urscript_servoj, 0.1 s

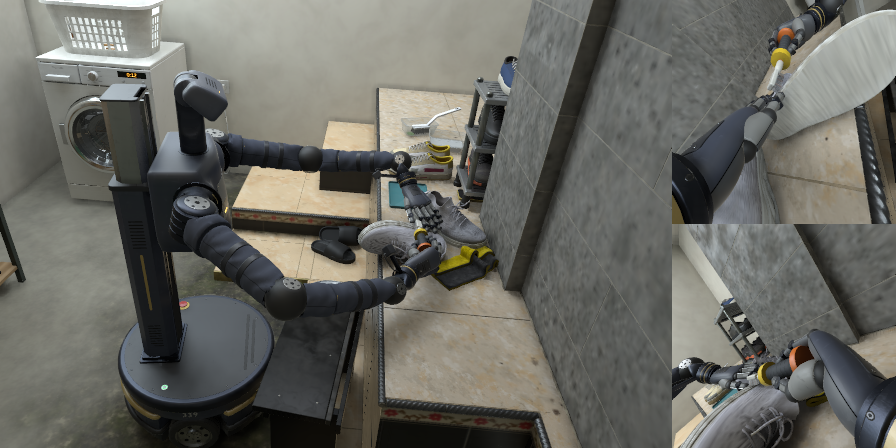R joints 75 49 -92 76 43 28 108, 691 -158 781, 17 98 -14, 93 -11 36, 15, tips 16 31 124, 22 63 126, 6 58 125, -10 43 56, -22 41 51. L joints 78 10 -55 36 96 -68 -56, 720 36 709, 7 -20 -98, -32 92 -21, 30, tips 55 -104 75, 26 -144 96, 4 -153 102, -18 -145 97, -40 -123 85. Torso joints 400. Base. Camera 270 -1307 1564, 12 84 -53, 99 -11 6
servoj([1.3134, 0.8554, -1.6118, 1.3223, 0.7435, 0.4852, 1.8852]) # right
rq_move(215) # right
set_thumb([0.016, 0.031, 0.124]) # right
set_index([0.022, 0.063, 0.126]) # right
set_middle([0.006, 0.058, 0.125]) # right
set_ring([-0.010, 0.043, 0.056]) # right
set_little([-0.022, 0.041, 0.051]) # right
servoj([1.3588, 0.1748, -0.9601, 0.6325, 1.6718, -1.1891, -0.9798]) # left
rq_move(176) # left
set_thumb([0.055, -0.104, 0.075]) # left
set_index([0.026, -0.144, 0.096]) # left
set_middle([0.004, -0.153, 0.102]) # left
set_ring([-0.018, -0.145, 0.097]) # left
set_little([-0.040, -0.123, 0.085]) # left
set_torso([0.400])
set_base([0.000, 0.000, 0.0000])

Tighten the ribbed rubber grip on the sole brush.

servoj([1.3342, 0.8763, -1.6296, 1.3592, 0.7366, 0.4506, 1.9042]) # right
rq_move(255) # right
set_thumb([0.017, 0.066, 0.108]) # right
set_index([0.020, 0.039, 0.116]) # right
set_middle([0.006, 0.043, 0.116]) # right
set_ring([-0.011, 0.042, 0.056]) # right
servoj([1.3621, 0.1690, -0.9669, 0.6232, 1.6653, -1.1926, -0.9783]) # left
rq_move(184) # left
set_thumb([0.054, -0.105, 0.074]) # left
set_index([0.026, -0.139, 0.102]) # left
set_middle([0.004, -0.154, 0.102]) # left
set_little([-0.040, -0.122, 0.085]) # left
set_base([0.000, 0.000, 0.0004])
